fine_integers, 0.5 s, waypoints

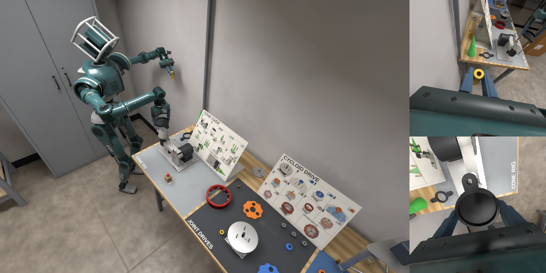R 517 -255 260, -2 1 -100, -66 -75 1, 91. L 462 248 351, 57 -58 -58, -72 -70 0, 19. Base. Camera 893 -1258 1088, -7 74 -67, 99 13 5
51733,-25483,26002,29378,-11106,-340,9107,46216,24790,35120,23138,-9785,12034,1893,0,0,0

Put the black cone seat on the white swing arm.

51747,-25484,25214,29456,-10991,-203,8084,46209,24795,35131,23137,-9785,12037,888,-13,-18,1
